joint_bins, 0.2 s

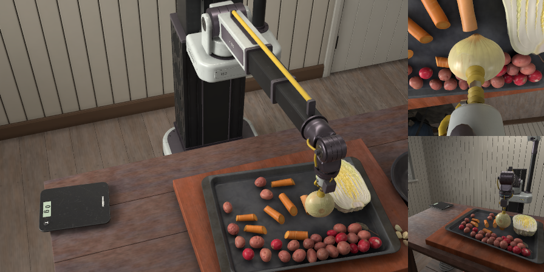R joints -1 99 190 190 0 -99 1, 898 18 163, 0 0 -100, 0 100 0, 0. Torso joints 577. Camera 1825 -601 1482, -68 19 -71, 28 96 0

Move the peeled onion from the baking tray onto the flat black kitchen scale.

136 134 124 124 128 122 120 0 128
